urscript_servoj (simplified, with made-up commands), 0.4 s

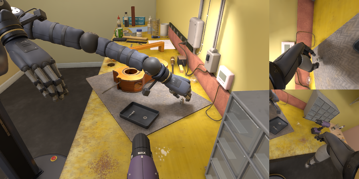R joints 105 10 -91 101 -112 90 -88, 505 64 258, 0 0 -100, 100 0 0, 96, tips 15 -12 123, 21 106 124, 4 106 125, -13 107 122, -28 104 102. L joints 69 33 -70 36 36 -43 3, 757 494 45, 5 57 -82, -100 9 0, 16, tips 15 -25 124, 15 -68 125, 7 -44 74, -10 -40 66, -22 -39 60. Torso joints 770. Camera 925 -146 495, -47 70 -53, 84 53 -4
right: servoj([1.8344, 0.1711, -1.5889, 1.7684, -1.9559, 1.5648, -1.5382])
right: rq_move(0)
right: set_thumb([0.015, -0.012, 0.123])
right: set_index([0.021, 0.106, 0.124])
right: set_middle([0.004, 0.106, 0.125])
right: set_ring([-0.013, 0.107, 0.122])
right: set_little([-0.028, 0.104, 0.102])
left: servoj([1.1968, 0.5781, -1.2167, 0.6222, 0.6235, -0.7430, 0.0510])
left: rq_move(213)
left: set_thumb([0.015, -0.025, 0.124])
left: set_index([0.015, -0.068, 0.125])
left: set_middle([0.007, -0.044, 0.074])
left: set_ring([-0.010, -0.040, 0.066])
left: set_little([-0.022, -0.039, 0.060])
set_torso([0.770])

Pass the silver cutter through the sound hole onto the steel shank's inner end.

left: servoj([1.1762, 0.5559, -1.2134, 0.5713, 0.6173, -0.6994, 0.0496])
left: rq_move(214)
left: set_thumb([0.016, -0.026, 0.124])
left: set_index([0.015, -0.069, 0.125])
left: set_ring([-0.010, -0.040, 0.065])
